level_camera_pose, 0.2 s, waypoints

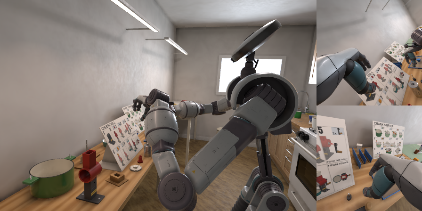R -39 486 1513, -27 95 -17, -53 0 85, 31, tips 22 22 153, 22 93 155, 9 54 93. L -98 240 1114, -32 83 47, 46 56 -69, 59, tips 21 -18 153, 30 -98 155, 6 -98 154. Base. Camera 1453, 1 17 99, 100 -4 0
R490622628473595483447500585031t500500500i500500500m500500500 L475560528468583547546556431059t500500500i500500500m500500500 B500500500

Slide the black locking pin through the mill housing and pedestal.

R493624621470595490469500595031m500500501 L475560528468583547546556431060t500501500
